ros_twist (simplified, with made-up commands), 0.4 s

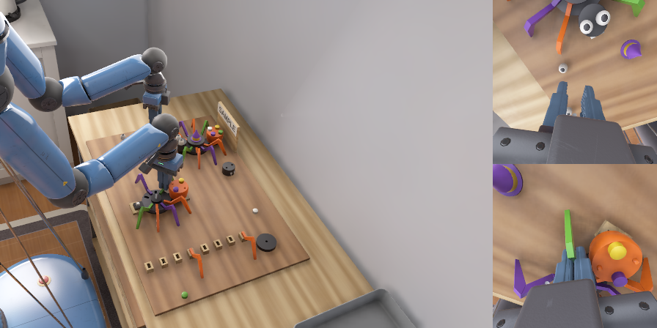R 483 -29 45, 0 1 -100, 66 -75 0, 6. L 533 195 113, 0 0 -100, -60 -80 0, 22. Camera 117 -1018 1119, 40 62 -67, 88 -45 12

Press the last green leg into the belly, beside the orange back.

right_twist: {linear: {x: 0.000, y: 0.001, z: 0.002}, angular: {x: 0.00, y: 0.00, z: 0.00}}
right_gripper: {position: 0.021}
left_twist: {linear: {x: 0.001, y: 0.000, z: -0.001}, angular: {x: 0.00, y: 0.00, z: 0.00}}
left_gripper: {position: 0.022}
